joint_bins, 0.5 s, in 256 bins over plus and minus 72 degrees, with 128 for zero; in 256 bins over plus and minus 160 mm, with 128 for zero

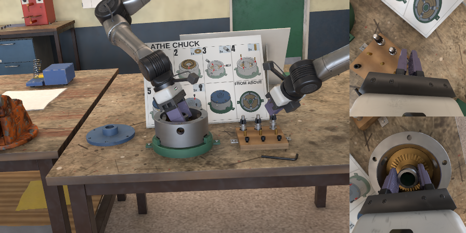R joints 52 40 -90 98 -105 52 -46, 428 -122 88, -7 42 -90, 99 17 0, 45. L joints 56 44 -113 112 -85 31 -72, 248 96 84, -36 -62 -70, -86 50 0, 9. Torso joints 518. Base. Camera 1381 438 499, -80 -49 -34, -50 86 -7

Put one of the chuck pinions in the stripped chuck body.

128 138 142 142 139 116 139 122 136 132 129 138 130 128 137 0 127 128 128 128
